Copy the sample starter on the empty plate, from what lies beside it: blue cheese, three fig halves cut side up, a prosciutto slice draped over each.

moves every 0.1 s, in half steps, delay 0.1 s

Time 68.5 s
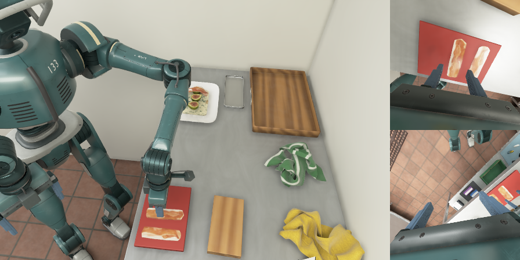C547 R411669341501600500564500577110e344625308 L478715370500600500493500400055e490644443

L479536503
L494532500
L500530500
L500518500
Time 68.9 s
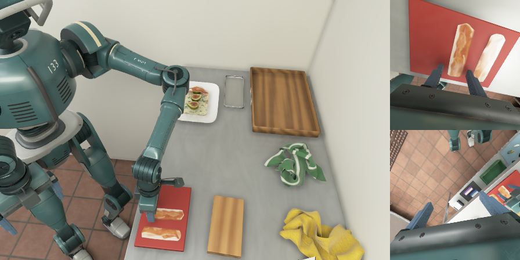C547 R411669341501600500564500577110e344625308 L473724371500600500492500400055e489649442

hold
hold
L500502500
L500498500498500499460
L500498500498500499460
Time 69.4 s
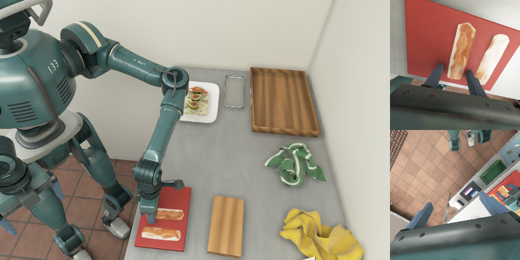C547 R411669341501600500564500577110e344625308 L473725371500600500492500400055e489649441

L501498498500500500460
L501498498500500500466
hold
L500500500
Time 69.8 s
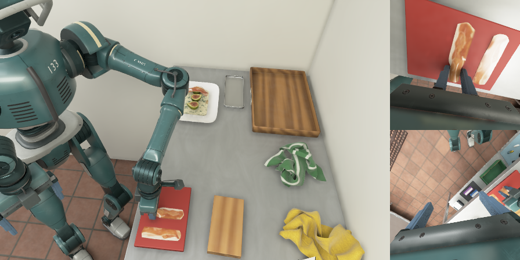C547 R411669341501600500564500577110e344625308 L473725371500600500492500400019e489649442

hold
L500500500500500500497
hold
hold
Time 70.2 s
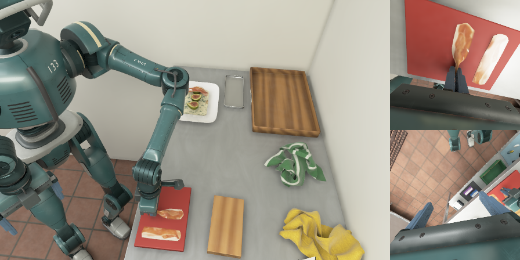C547 R411669341501600500564500577110e344625308 L473725371500600500492500400004e489649442

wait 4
L500496500
L502478501
L506456500e505470503
L510436501
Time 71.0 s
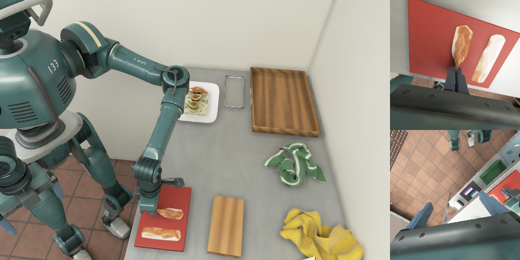C547 R411669341501600500564500577110e344625308 L473722371501600500492500400004e489648442

L514424504
L518418519
L522422543
L527446571
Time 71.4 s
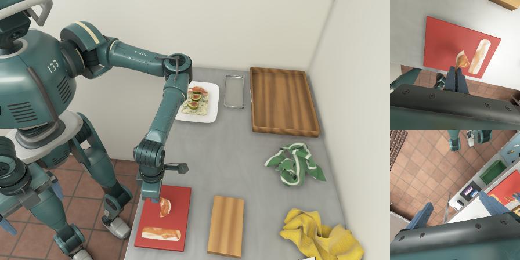C547 R411669341501600500564500577110e344625308 L477705373501600500492500400004e491639445

L530476592501502502500
L530494601
L529498603500502500500
L527502604
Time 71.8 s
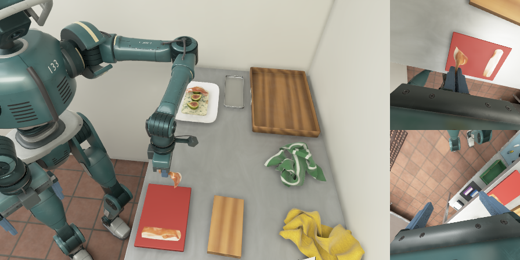C547 R411669341501600500564500577110e344625308 L484700396500600499491499400004e496636471

L527502604
L527502602502502501500e486496602
L529502603
L527502602
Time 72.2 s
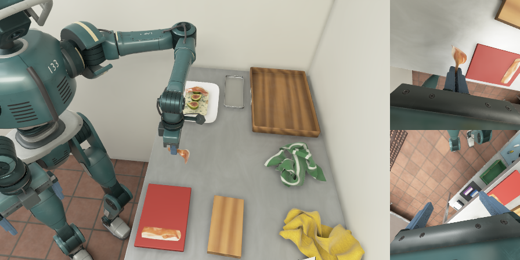C547 R411669341501600500564500577110e344625308 L490700419500600500490500401004e493636494

L527502602500502500500
L527502602
L527502604
L529500605
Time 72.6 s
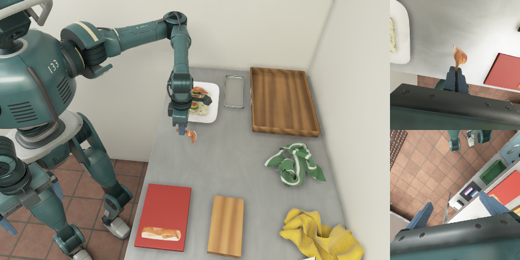C547 R411669341501600500564500577110e344625308 L495700439500600499489499401004e486637511

L529500603500502500500
L527502602
L527502602502502499500
L529502603
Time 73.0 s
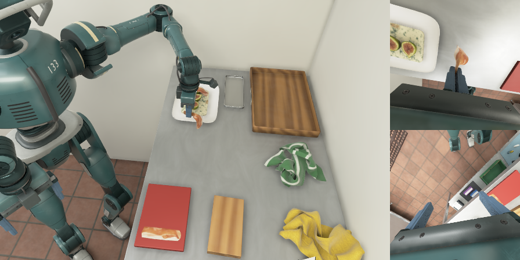C547 R411669341501600500564500577110e344625308 L501701464500600500488500401004e468639532

L529502603e435512545
L527502602500502500500e438516540
L528500600
L526500598
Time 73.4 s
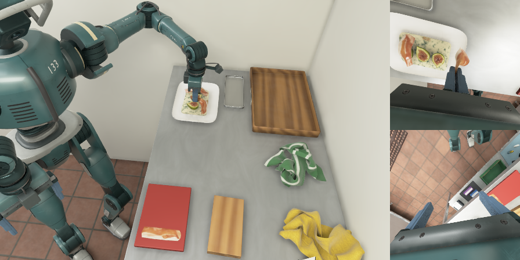C547 R411669341501600500564500577110e344625308 L507701487500600500487500401004e455642541

L524502591
L520502575
L516500560501502498500
L512500540e486508505
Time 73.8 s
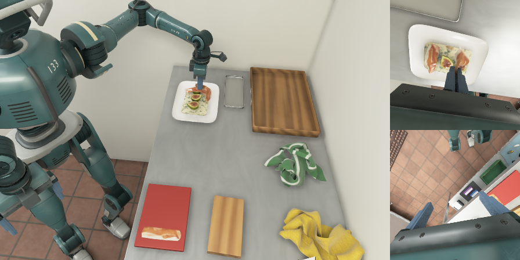C547 R411669341501600500564500577110e344625308 L511701503500600500487500401004e449642544

L508500525
L504500509
hold
L500500500
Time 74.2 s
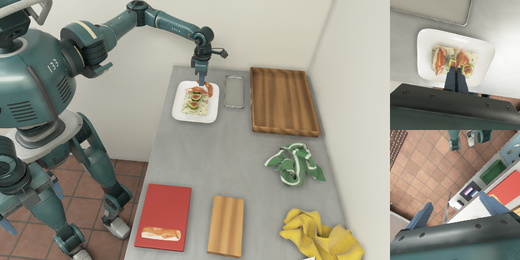C547 R411669341501600500564500577110e344625308 L513701507500600500486500401004e447642544

hold
hold
hold
hold
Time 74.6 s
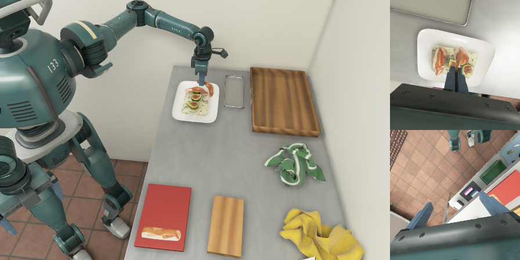C547 R411669341501600500564500577110e344625308 L513701507500600500486500401004e447642544

hold
hold
hold
hold
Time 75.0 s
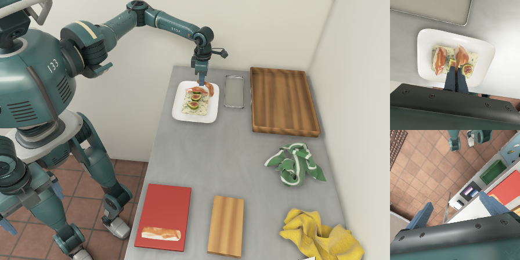C547 R411669341501600500564500577110e344625308 L513701507500600500486500401004e447642544

hold
hold
hold
hold
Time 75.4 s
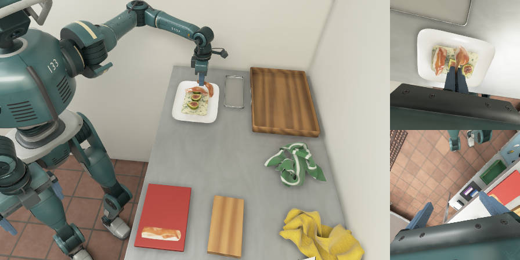C547 R411669341501600500564500577110e344625308 L513701507500600500486500401004e447642544

hold
hold
hold
hold
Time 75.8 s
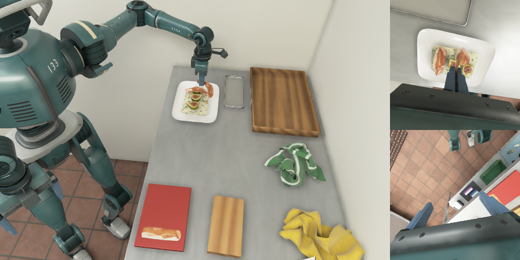C547 R411669341501600500564500577110e344625308 L513701507500600500486500401004e447642544

hold
hold
hold
hold
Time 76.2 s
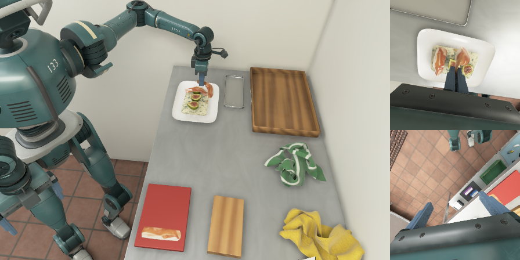C547 R411669341501600500564500577110e344625308 L513701507500600500486500401004e447642544

hold
hold
L487518501500492500500
L475538502500484500500
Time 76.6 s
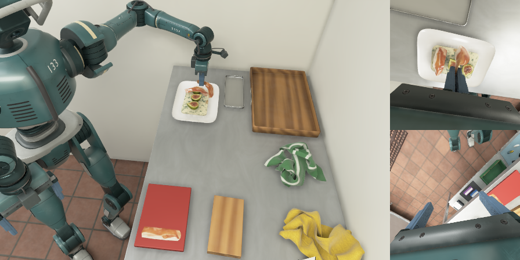C547 R411669341501600500564500577110e344625308 L512702507500600500488500401004e446642545

L468548504500482500500
L464548503499482502500
L462542503498488501500
L462534505500494500500
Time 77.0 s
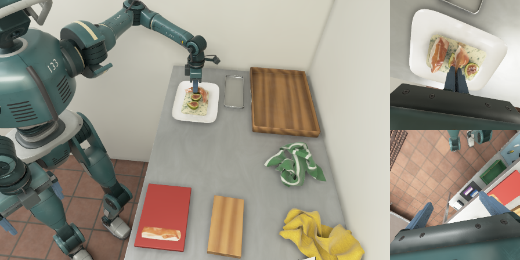C547 R411669341501600500564500577110e344625308 L504713508500600500500500400004e441642547

L467528506
L474524504500500500526e480508505
L487516501e489506503
hold
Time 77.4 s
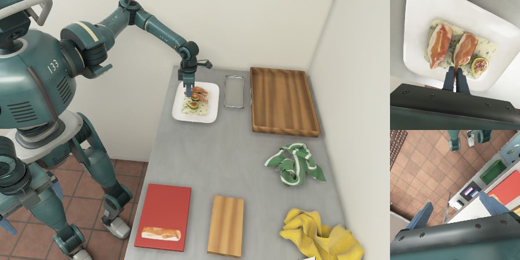C547 R411669341501600500564500577110e344625308 L499718509500600500501500400011e437642548

hold
hold
hold
hold
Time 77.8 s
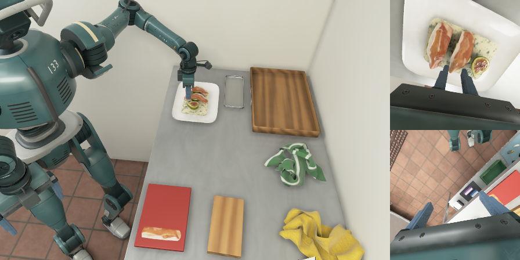C547 R411669341501600500564500577110e344625308 L499718509500600500501500400030e437643548

hold
hold
hold
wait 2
L500472500
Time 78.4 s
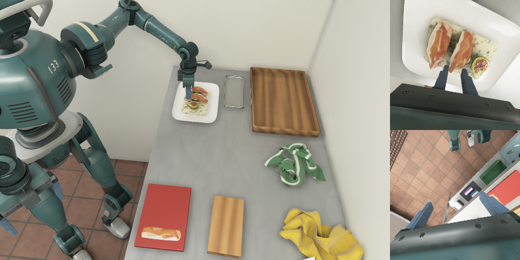C547 R411669341501600500564500577110e344625308 L499718509500600500501500400030e437643548

L498446491500500500525
L494444461
L492456428500502500500e531502492
L492476405e552504484
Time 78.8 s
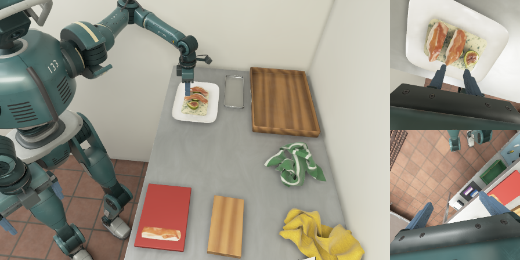C547 R411669341501600500564500577110e344626308 L498707500500600500500500400051e439642547

L490494396500502500500e566500478
L491502392e578494469
L489502392499502502500e585494460
L489502392499504502500
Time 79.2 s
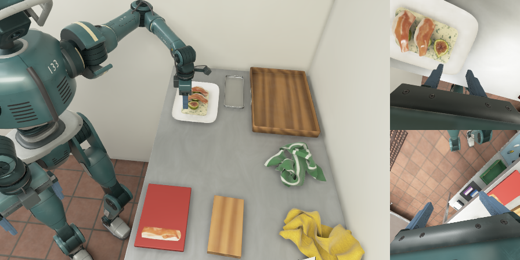C547 R411669341501600500564500577110e344625308 L496706477500600500499500400055e456641540

L488502394
L488502394
L491502392498502499500
L491502392
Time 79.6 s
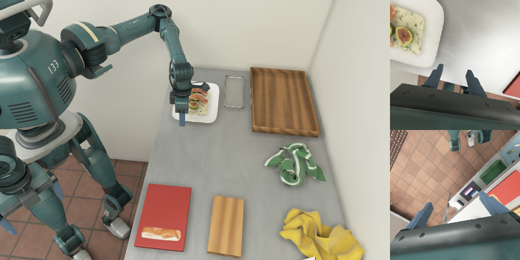C547 R411669341501600500564500577110e344625308 L493707454500600500497500400055e475639526

L491500392500502500500e574490406
L491500392500504500500e563488399
L490502394e553490400
L488502394e545490392
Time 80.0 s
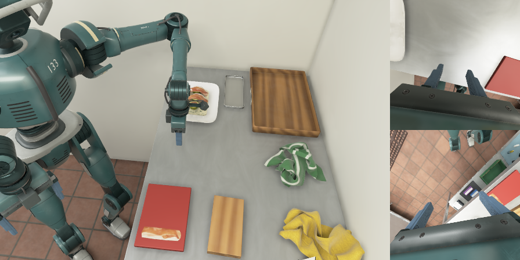C547 R411669341501600500564500577110e344625308 L492707433500600500495500400055e486638510

L489500392500502500500e537498390
L491500392e526498391
L490502394498502499500
L490500394498504499500
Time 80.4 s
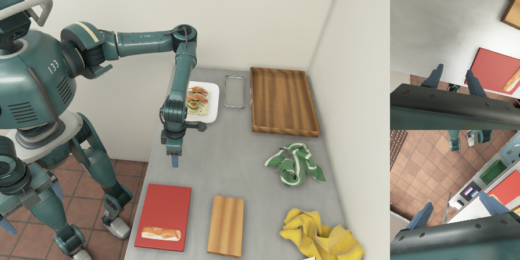C547 R411669341500600500564500577110e344626308 L489708406500600500494500400055e496637480

L488500394
L489502392
L489502392498502499500
L491502392
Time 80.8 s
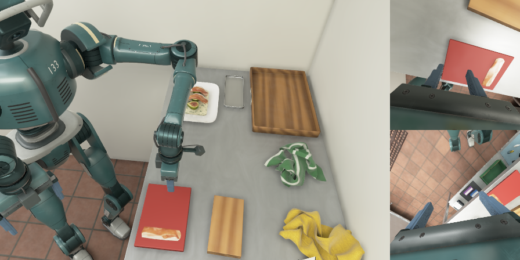C547 R411669341501600500564500577110e344626308 L487708383500600500492500400055e494638456

L490502394500504500500
L492502397
L493502401498502499500
L493500422
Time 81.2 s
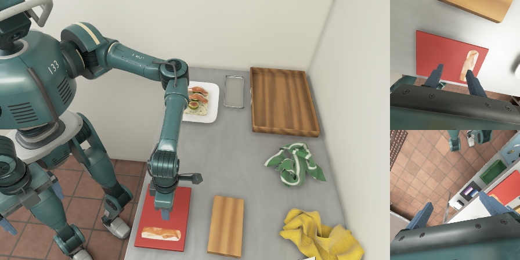C547 R411669341501600500564500577110e344626308 L485708360500600500490500400055e486641434

L495500447
L501500473
hold
L502500501
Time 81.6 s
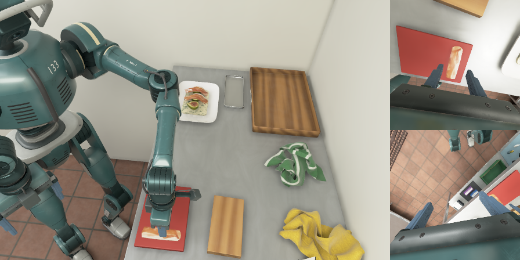C547 R411669341501600500564500577110e344626308 L484708353500600500490500401055e481642427

hold
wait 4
L502500501
hold
hold
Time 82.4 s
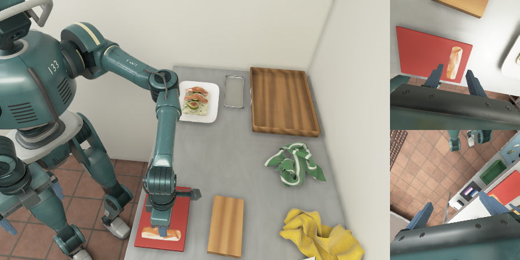C547 R411669341501600500564500577110e344626308 L484708353500600500490500401055e482642428

hold
L481518501
L460536504
L447548507
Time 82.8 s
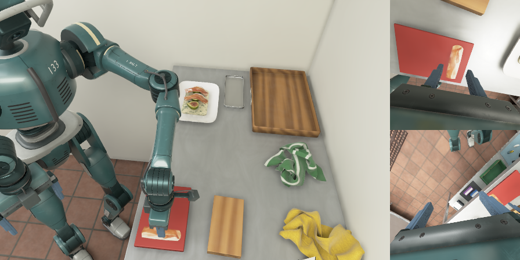C547 R411669341501600500564500577110e344626308 L480712353500600500490500401055e482643428

L447550507
L462546505
L481536501
L494532500
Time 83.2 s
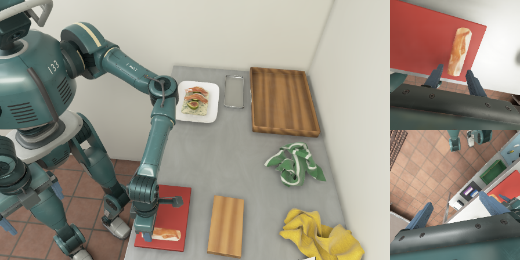C547 R411669341501600500564500577110e344626308 L472722354500600500490500401055e481648427

L498530499
L500518500
L500506500
hold
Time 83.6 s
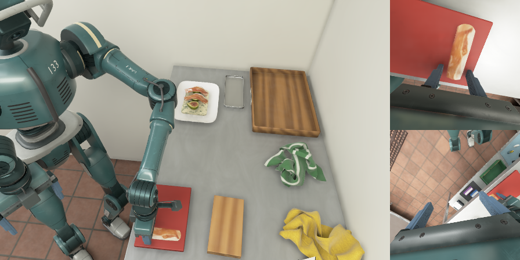C547 R411669341501600500564500577110e344626308 L471725354500600500490500401055e480650426

hold
L500502500
L500498500500502500460
L500498500500502500460
L500498500500500500460
L500498500500500500466
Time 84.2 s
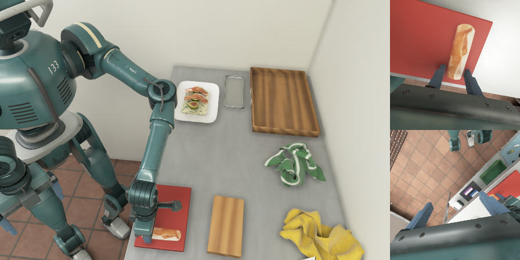C547 R411669341501600500564500577110e344626308 L471725354500600500489500401036e480650426

hold
hold
hold
hold
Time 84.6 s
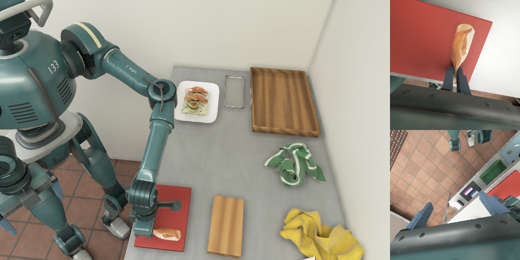C547 R411669341501600500564500577110e344626308 L471725354500600500489500401004e480650426

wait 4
L500498500
L504478501
L506454500
L511434499
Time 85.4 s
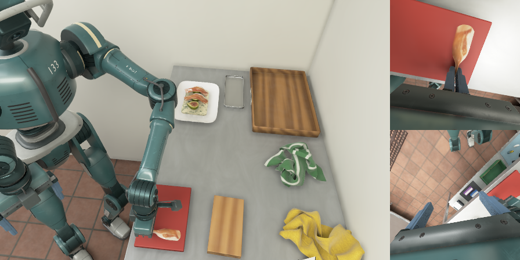C547 R411669341501600500564500577110e344626308 L472722354500600500489500401004e481647427

L512422503
L519418523
L525422548e532448552
L528448575
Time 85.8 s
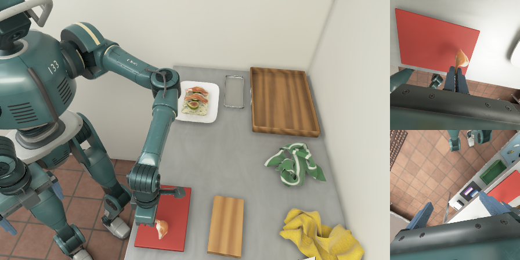C547 R411669341501600500564500577110e344626308 L475705357500600500489500401004e486637433

L529476594
L529494605
L528502606
L528504606500502500500
